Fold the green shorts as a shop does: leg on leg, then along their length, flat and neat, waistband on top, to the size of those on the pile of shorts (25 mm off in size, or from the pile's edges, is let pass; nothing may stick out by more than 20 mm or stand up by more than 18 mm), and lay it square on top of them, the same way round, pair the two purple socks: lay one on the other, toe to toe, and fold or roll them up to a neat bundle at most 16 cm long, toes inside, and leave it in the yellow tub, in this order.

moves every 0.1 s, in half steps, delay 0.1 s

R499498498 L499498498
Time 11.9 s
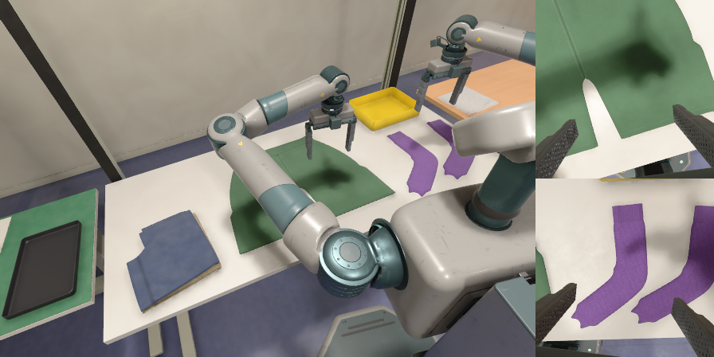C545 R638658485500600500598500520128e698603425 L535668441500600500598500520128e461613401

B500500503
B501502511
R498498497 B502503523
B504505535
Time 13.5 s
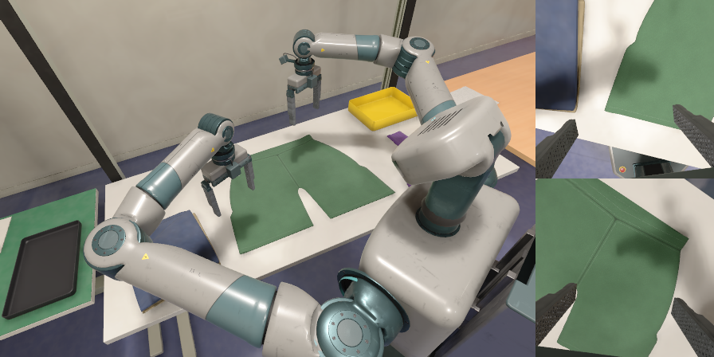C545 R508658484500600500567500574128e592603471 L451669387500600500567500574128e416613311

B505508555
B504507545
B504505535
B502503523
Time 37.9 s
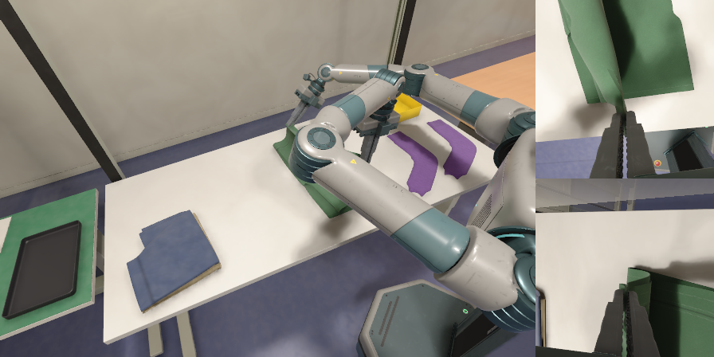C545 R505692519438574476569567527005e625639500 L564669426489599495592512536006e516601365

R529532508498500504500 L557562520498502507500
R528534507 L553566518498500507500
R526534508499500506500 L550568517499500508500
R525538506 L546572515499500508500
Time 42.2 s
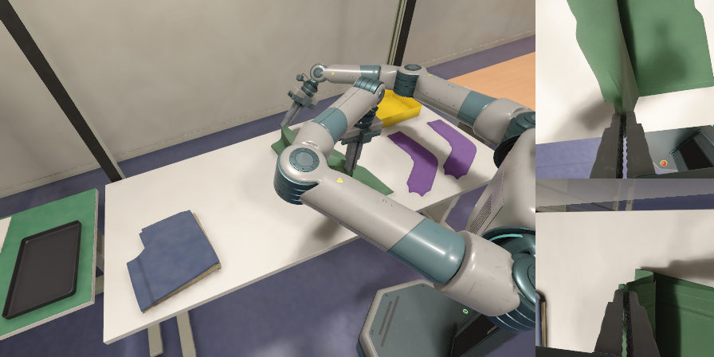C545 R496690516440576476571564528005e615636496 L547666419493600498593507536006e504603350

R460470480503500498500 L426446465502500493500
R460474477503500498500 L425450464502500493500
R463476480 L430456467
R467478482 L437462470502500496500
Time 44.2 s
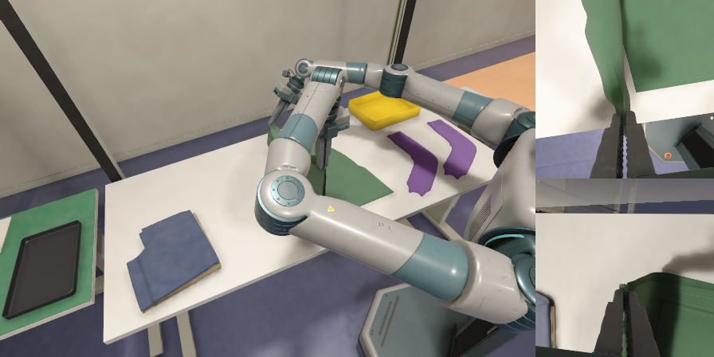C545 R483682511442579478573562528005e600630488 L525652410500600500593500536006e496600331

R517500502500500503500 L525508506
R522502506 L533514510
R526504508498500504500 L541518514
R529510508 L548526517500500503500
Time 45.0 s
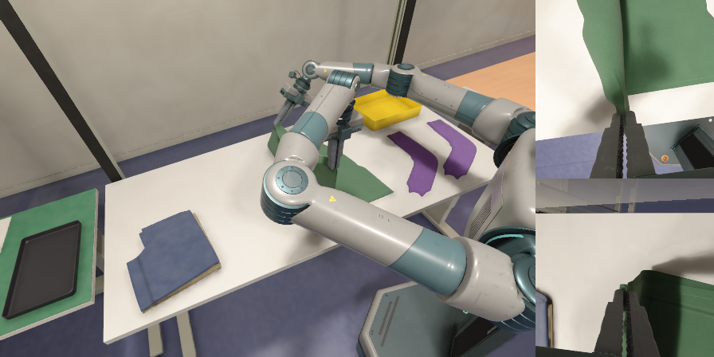C545 R490685513440577477572564528005e608633493 L535659414498600499593502536006e499602339

R530522507 L554546519498500504500
R529524508500500503500 L553546518498500504500
R528524507 L553548518499500506500
R529524508500500503500 L553548518499500506500
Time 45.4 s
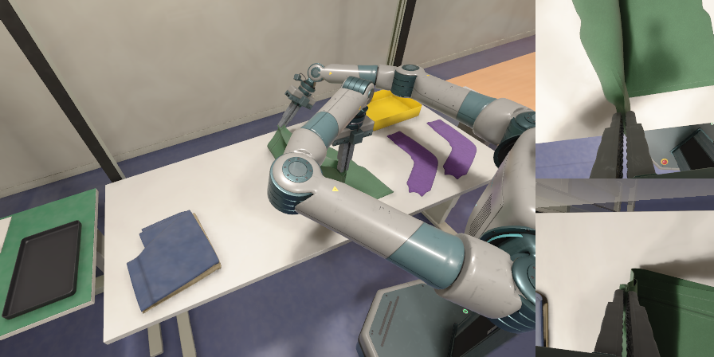C545 R494689515440576477571565528005e614636496 L543666417495600498593506536006e502604347

R529526508498500504500 L552548519499500506500
R529526508 L552548519498500504500e528516551
R527526510498500504500 L552548519498500504500e530520553
R528526507 L550550517499500506500e531520552
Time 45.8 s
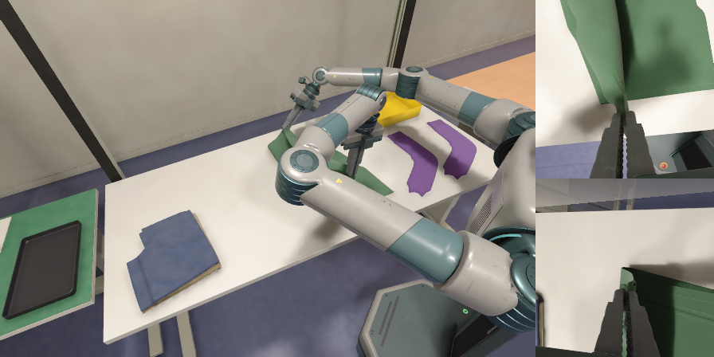C545 R499694517438575476570566527005e620640498 L553675421491600497593509536006e507607357

R529528508500500503500 L550550517499500506500
R528526507498500504500 L550552517499502506500
R526526508 L550550517498500504500
R526524508498500504500 L549550518498500504500
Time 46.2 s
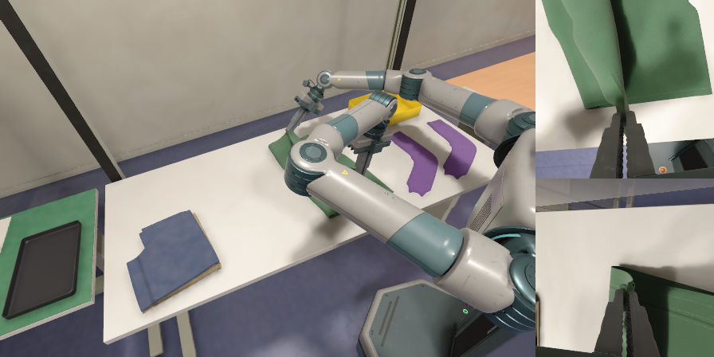C545 R503699519437574476569567527005e623642499 L560682424488599496592512536006e511610363

R526522508 L548550517498500507500
R525524506 L548552517498500507500
R525522506 L549552516499500508500
R523522508500500503500 L548552517499500508500
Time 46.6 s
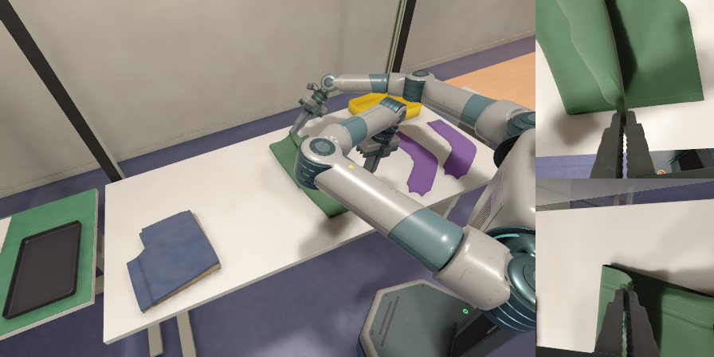C545 R507703520436573475568569526005e627645500 L567691427485599494592516536006e518614371

R522522506 L548552517498500507500
R522522506500500503500 L546554515498500507500
R519518506 L545554516
R519516506500500503500 L541550514499500506500
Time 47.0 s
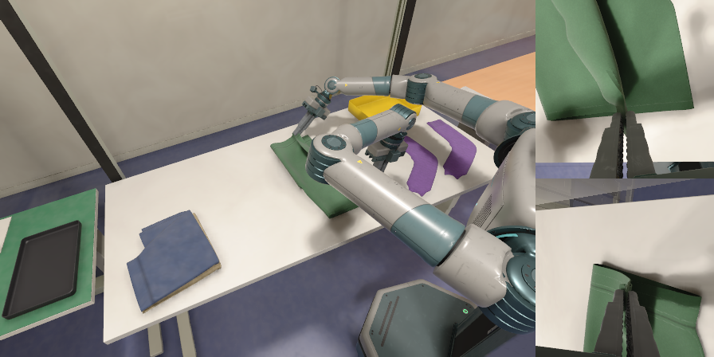C545 R511708522435572475567570526005e631648500 L576701430481598492591521536006e527620381

R517514502 L537546512
R514512502 L530540510
R511510502500500503500e500504500 L526534508500502503500
R508506501e499504498 L518526504
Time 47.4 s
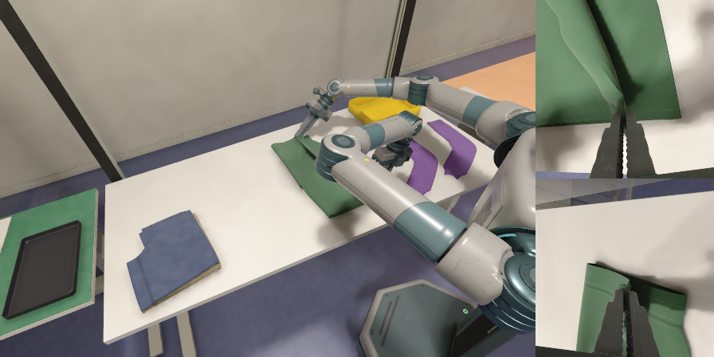C545 R513710523434571475566570526005e633650501 L581708433479597492591523536006e531624384

R507504500 L514518502
L510510500
hold
hold
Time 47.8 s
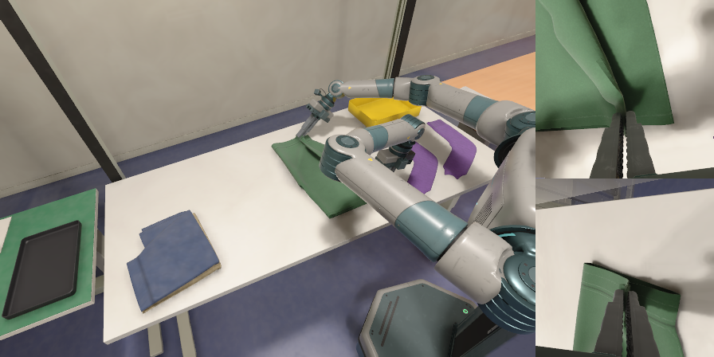C545 R514711523434571474566571526005e634650501 L583711434478597492591524535006e534626387

hold
hold
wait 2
R500496497500500500525 L500498497498500501525
hold
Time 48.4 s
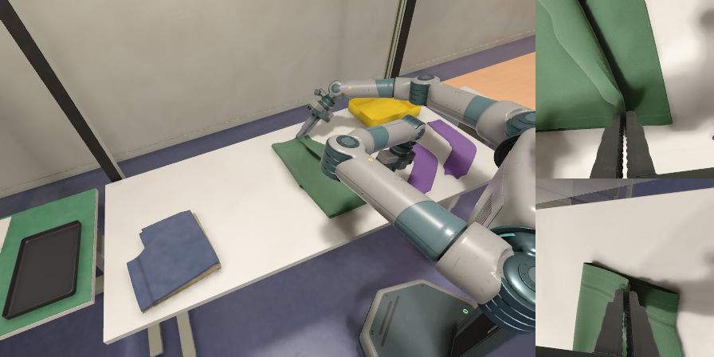C545 R514712523434571474566571526007e634650501 L583712434478597492591524535011e534626387

R500496497
hold
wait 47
R504498499502500496500 L504500499502500499500
R510498500504500492500 L508500501503500498500
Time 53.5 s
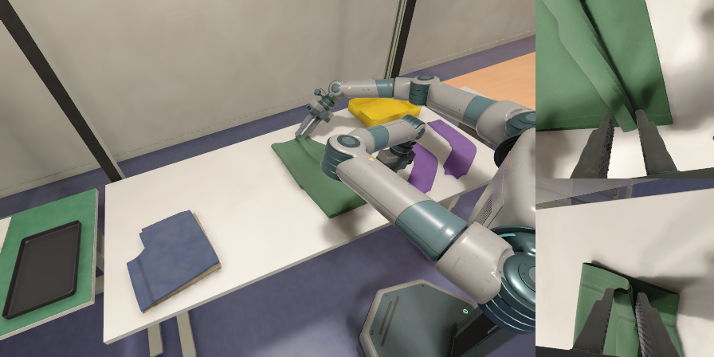C545 R514711523434571474566571526030e633650501 L583712434478597491591524535031e535626387

R514500502505500486500 L515502504504500495500
R520500503507500482500 L519504506504500492500
R522502506507500480500 L522504506503500490500
R522502506509500478500 L522506506504500489500
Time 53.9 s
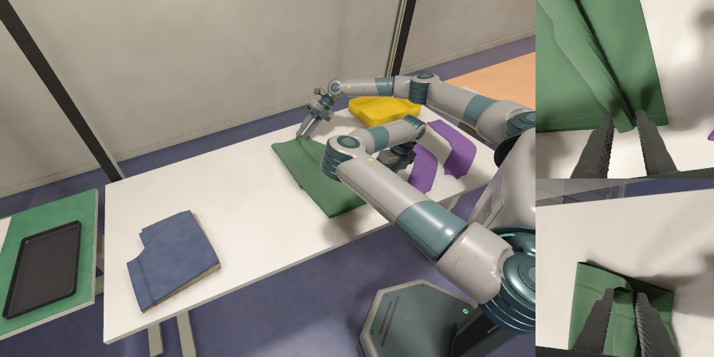C545 R516712524438575476570566527030e633648501 L585712434480598492591522535031e535627387

R522502506509500478500 L524504505504500489500
R521502504509500478500 L521504504504500489500
R518502504508500481500 L518504504504500492500
R515500504508500484500 L515504504504500492500
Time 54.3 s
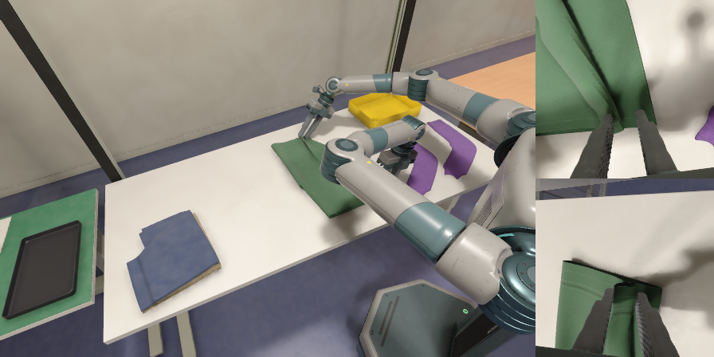C545 R519713525447582479577557530030e630644501 L589713436485599494592516535031e534629387

R511500502
hold
hold
hold
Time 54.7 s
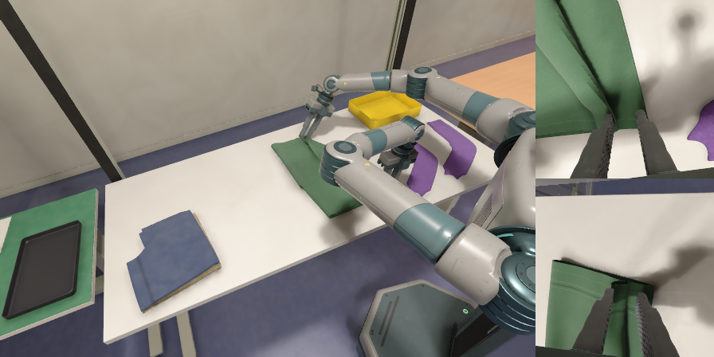C545 R521713526453586482580550532030e629642501 L590714436489599496593512536031e534630386

R507498500500500497500 L507500500502500499500
R514498502502500496500 L514500502502500496500
R525498506504500492500 L525502506504500492500
R534500509504500489500 L530504510504500489500
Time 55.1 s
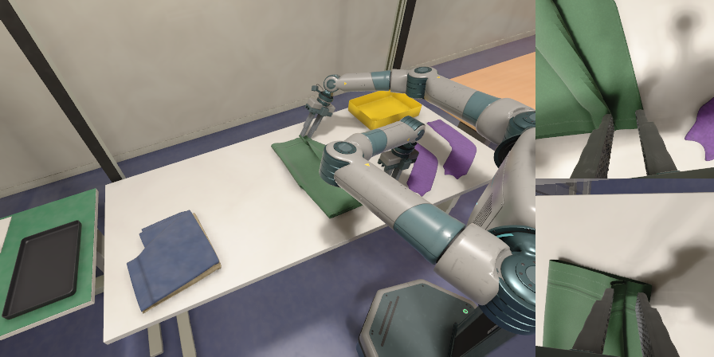C545 R522713527454587482581549532030e629642501 L592714437490599496593511536031e534631386

R538500511504500489500 L534504512506500488500
R540500513504500489500 L537504512505500486500
R540500513504500489500 L537502512506500485500
R538500511504500489500 L537502512506500485500
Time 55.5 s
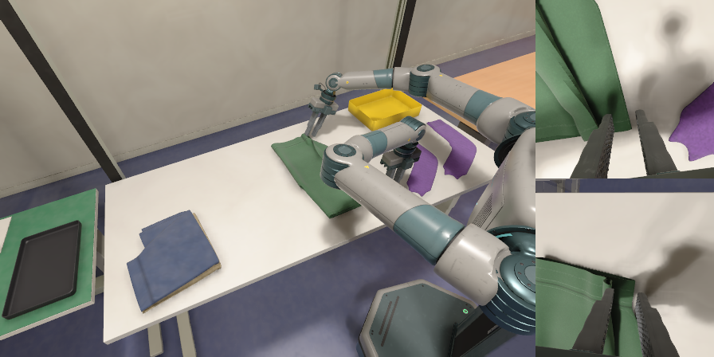C545 R528714529459590484584543533030e631640502 L597715439496600499593504536031e534633387

R533498510504500489500 L532502509505500486500
R528498507 L525500506504500489500
R518498504 L515500504
hold
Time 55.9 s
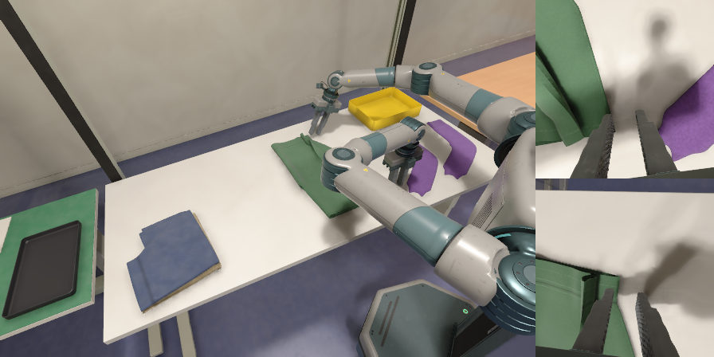C545 R533714531464592486586538534030e633639502 L602716441504600501593496536031e534636386

R504498499502500499500
L503498498502500499500
hold
hold
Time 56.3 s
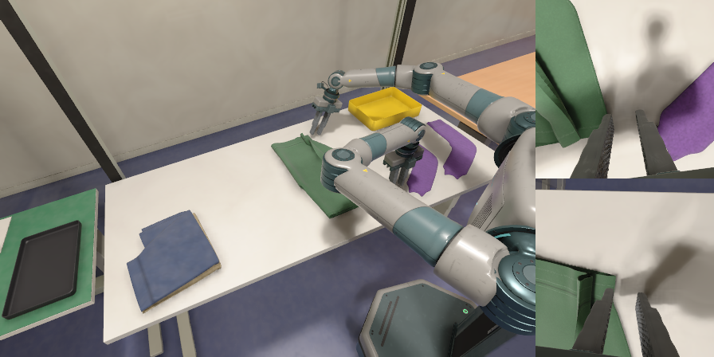C545 R534714531465593486586538534030e633639502 L602716441505600502593495536031e534637386

hold
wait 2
R502490496500502497500 L498490497500498500510
R501480494 L496480498498496501500
R503466490502506493500 L492460496500494503500
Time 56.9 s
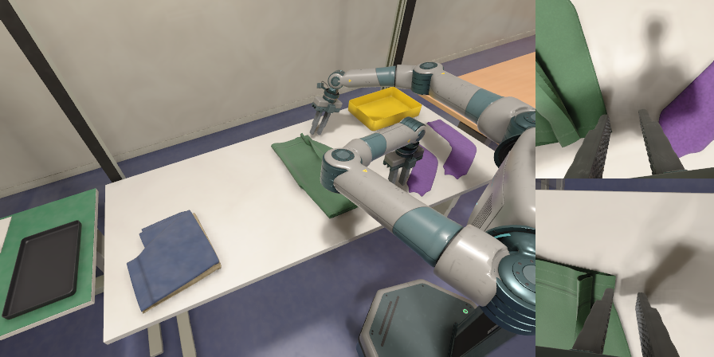C545 R534714531466593487587537533030e633638502 L602715441505600502593495537041e534636386

R504452489502508489500 L489446496498492504500
R506442485504510485500 L480430493498490507500
R507436482502512483500 L471426492498488507500
R506446475501518482500 L459434488498480507500
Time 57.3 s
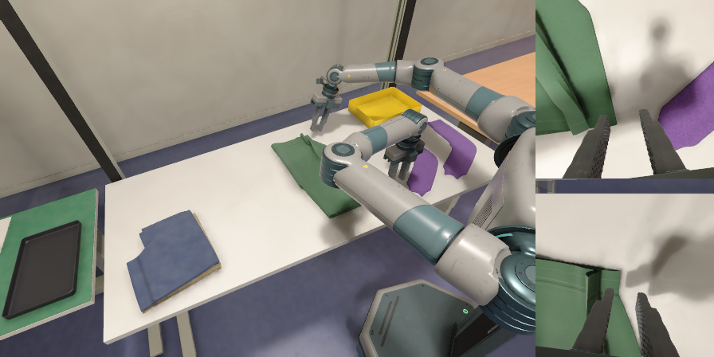C545 R534707530470595489590532530030e633634503 L600707441502600501591497540041e533632386

R507458470500526483500 L446448488498472504500
R508470461498532484500e485470496 L429460486498464501500
R508476457499534486500e495470496 L414468482500460500500
R507480450498536487500 L397472480500458500500
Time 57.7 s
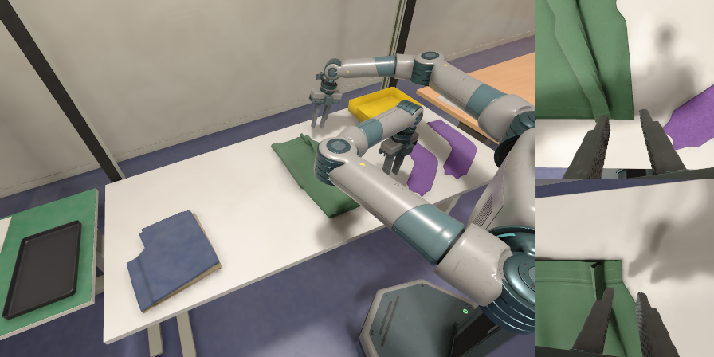C545 R535700524478597493596522514030e631627502 L589698439500600500583500556041e527624381

R509484446498536487500 L386476478500456500500
R508484441498536487500 L376478478500456500500
R510488440499536488500 L370482477500456500500
R509488436497536490500 L366486475498458501500
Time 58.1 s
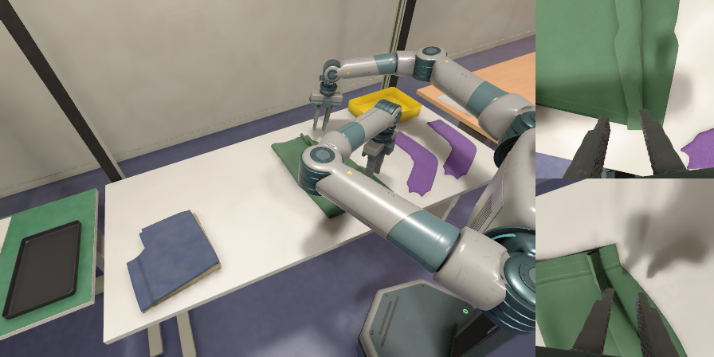C545 R536699517483599495599516497030e631624502 L573695436500600500569499572041e518623373

R511490434497538490500 L366488475498458501500
R511492434496538488500 L368490477498458501500
R508494434498536487500 L373492480500456500500
R508496434497536490500 L377496482501456502500
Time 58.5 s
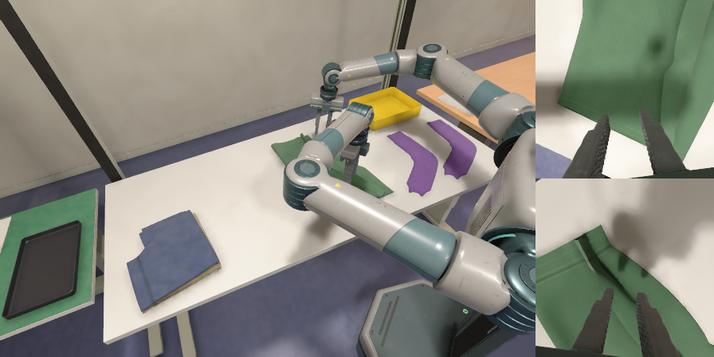C545 R538697507488599497597511476030e631622502 L552694433500600500550500586041e508622362

R508498434498534491500 L382498486501456502500
R508498434500534493500 L386498491501456502500
R508500434501534494500 L390498493500456500500
R507500432501534494500e480490493 L389498496500456500500
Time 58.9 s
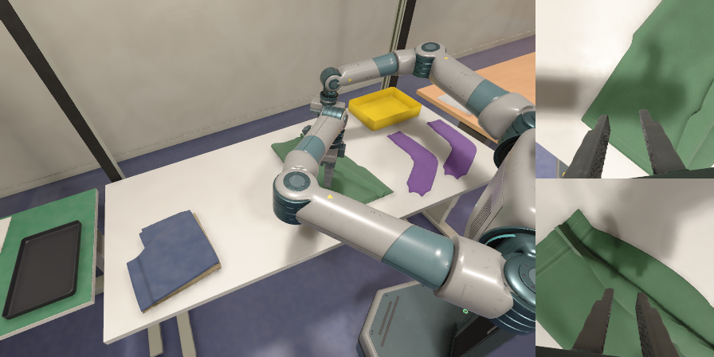C545 R538697497493600498591506458030e629620501 L533693432500600500528500596041e502622353

R506502431499532496500e480490493 L387500500500456500500
R504502429499532496500e476488491 L388500504501456502500
R506502428499532496500 L388502507501456502500
R508504427499534496500 L389504508501456502500
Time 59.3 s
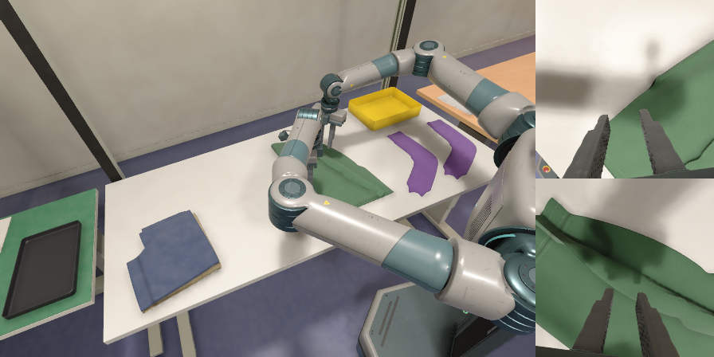C545 R539698487495600499582504443030e626618500 L515694432501600500504500600041e500622349

R508504427499534496500 L390504510501456502500
R504506429499532496500 L396504511500458503500
R505506434501528494500 L406504511500462503500
R504506442499524496500 L420504510500468503500
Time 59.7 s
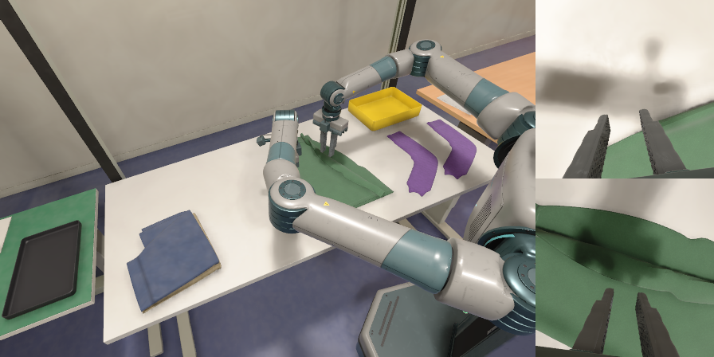C545 R540699474498600500569502427030e622617499 L496695435501600500477501597041e500624350

R504506452499520496500 L436504508501474502500
R504504465500514497500 L453504508501480502500
R504502475500510497500 L466502505501486502500
R502500483 L481500502
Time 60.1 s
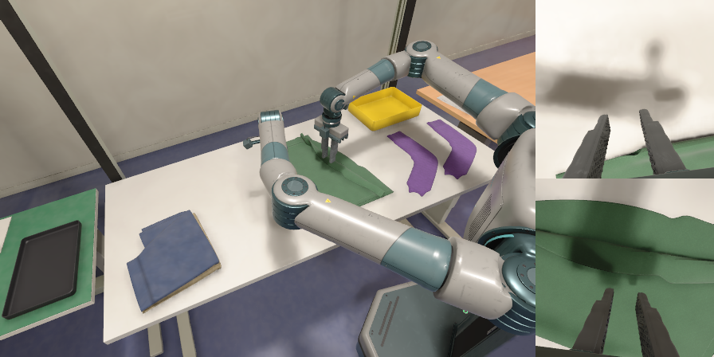C545 R540700468500600500561500421030e619617497 L487696437501600500465501594041e502625353

hold
hold
L500498497
hold
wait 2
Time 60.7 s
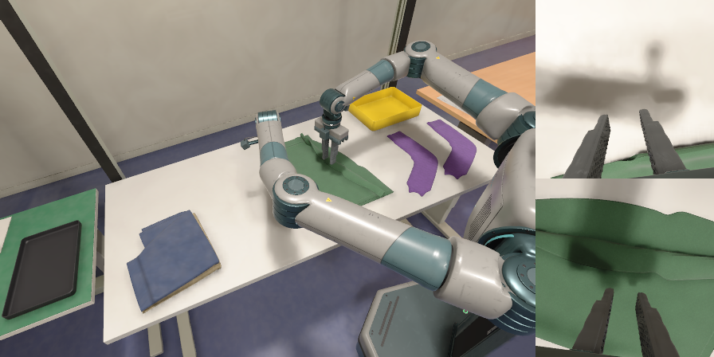C545 R540701467500600500561500420030e618617497 L486696437500600500464500593041e502625353

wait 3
R502504496500500500540 L500500497500500500524
R502512496500500500540 L502504499
R502522496500500500540 L500510500
R502530496500500500540 L500514500
R504534495500500500540 L500516500
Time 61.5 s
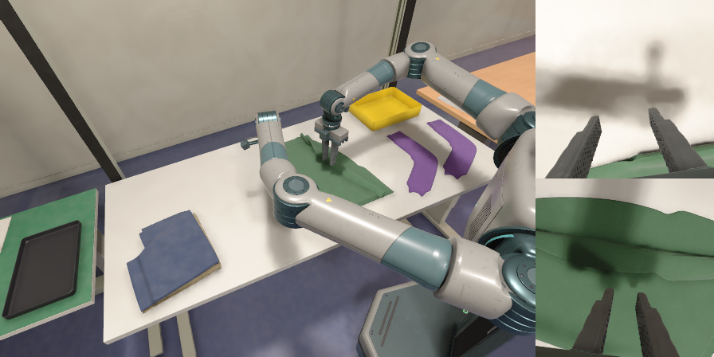C545 R540702467500600500561500420039e618618497 L485697437500600500464500593065e502626353

R502536493501500502540 L500518500
R502536493501500502540 L500518500
R502534493500500500520 L500516500
R502530496500500500500 L500514500
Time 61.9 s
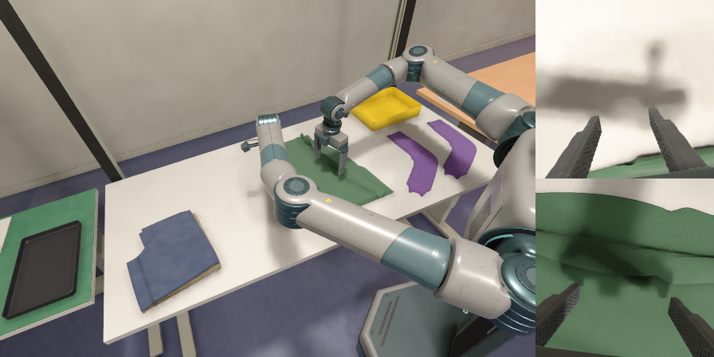C545 R541708467500600500561500420119e618621497 L485700438500600500464501593065e503627354

R502524496 L500510500
hold
R502508496 L500502497
hold
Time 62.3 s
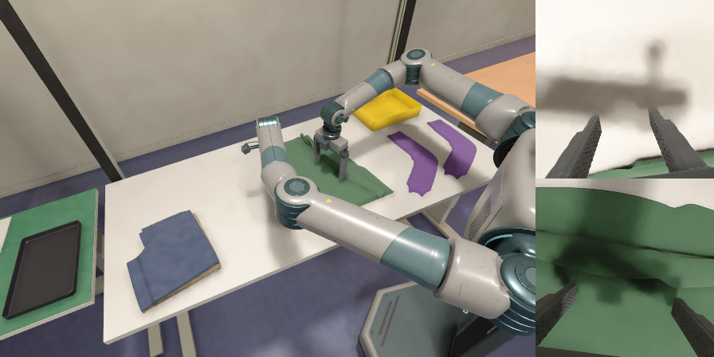C545 R541713466500600500561500420128e617623497 L485702438500600500464500593065e503629354

R500500497
hold
hold
R500504497
R500510497
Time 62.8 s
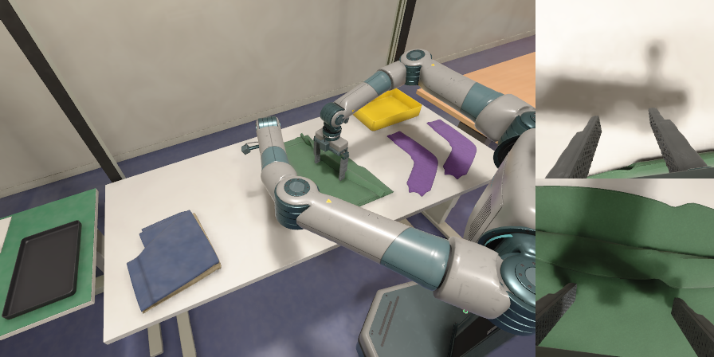C545 R541713466500600500561500420128e617624497 L485702438500600500464500593065e503629354

R500518497
R500518497e493510498
R500514497e493506498
Re493504498
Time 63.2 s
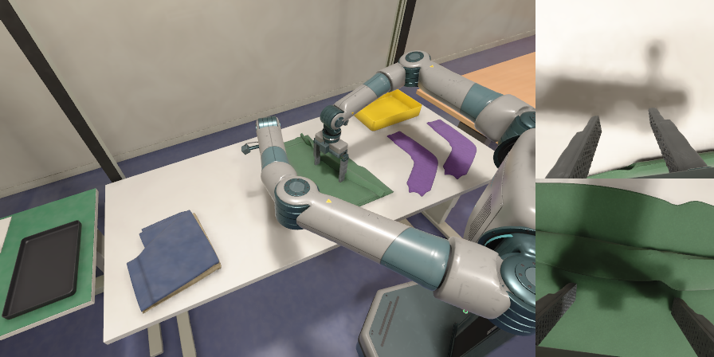C545 R541716466500600500561500420128e617625497 L485702438500600500464500593065e503629354

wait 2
R502498499
hold
R504498499 L504498499
R508498501 L506498501
